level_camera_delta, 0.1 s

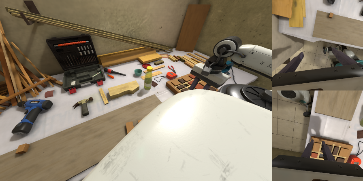R 318 378 333, 0 100 1, -51 -1 86, 37. L -415 237 -145, 0 100 1, 68 0 73, 128. Base. Camera 462, 0 71 70, 100 0 0

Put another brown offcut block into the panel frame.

R500500500 L500500500 B500500520
